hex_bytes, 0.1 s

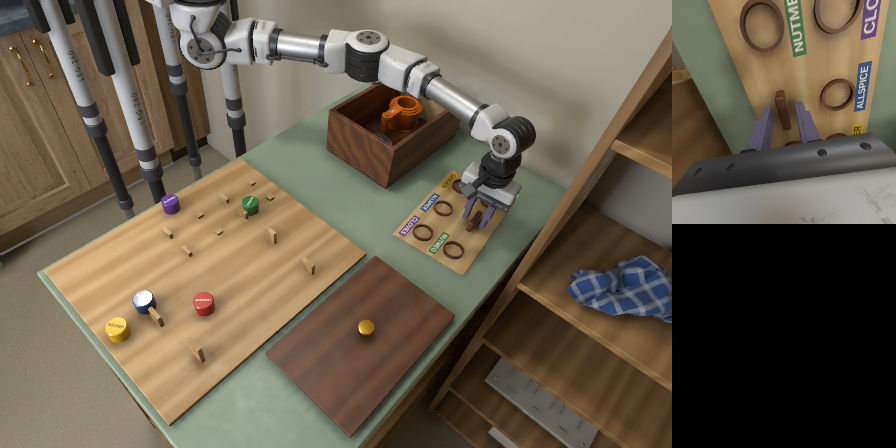R 363 738 675, 0 100 0, -80 0 60, 31. Base. Camera 770, 5 76 65, 100 -7 0

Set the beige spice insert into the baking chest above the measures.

806802817800800800B83800800800
